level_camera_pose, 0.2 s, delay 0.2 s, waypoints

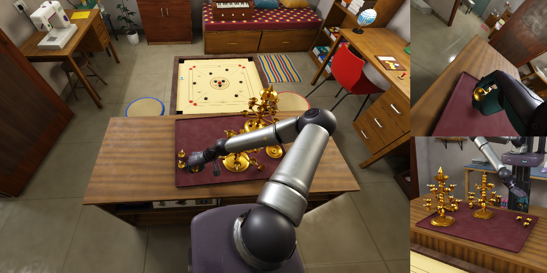R -48 853 395, -6 100 0, -100 -6 0, 12, tips 15 33 124, 24 60 125, 6 59 124, -10 43 56, -22 42 51. Base. Head -6 54. Camera 1717, 0 81 58, 100 0 0
R488713349494600500400494500012t500500500i500500500m500500500r500500500l500500500 B500500500 E500500

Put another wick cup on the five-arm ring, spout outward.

R508691356495600495431493428001t501509498i499494499m500497499r500501500 E501497
